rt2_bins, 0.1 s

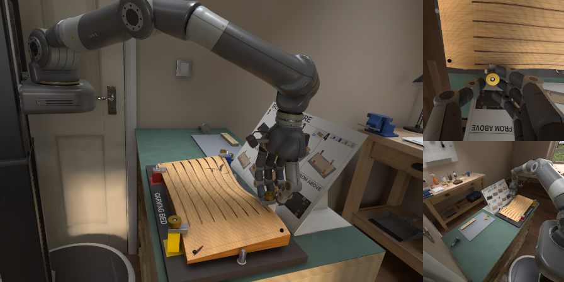R 517 -593 100, 0 0 -100, 20 98 0, 23, tips 0 -29 175, 30 12 179, 0 17 179, -30 8 177. Base. Camera 71 -995 407, 49 81 -32, 87 -49 9

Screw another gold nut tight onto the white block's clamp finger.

0 128 128 128 128 128 126 255 128 134 125 128 124 127 128 125 127 128 125 127 128 128 128
